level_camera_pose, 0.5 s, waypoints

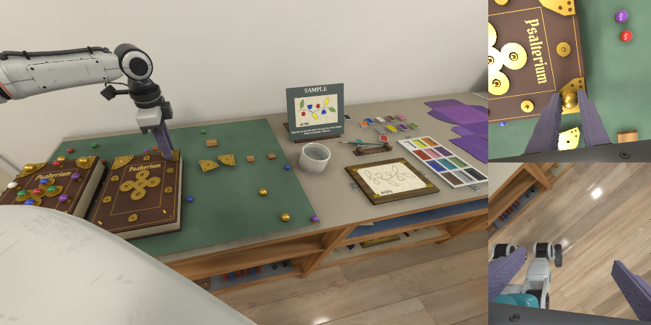R 385 185 -7, 0 100 0, 80 0 -60, 128. L -236 394 427, 0 100 0, -20 0 98, 24. Base. Head 27 46. Camera 480, 0 72 69, 100 0 0
R596546248500600500580500440128 L441598357500600500480500598024 B500500500 E500500

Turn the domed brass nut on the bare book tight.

L441598357500600500511500599000
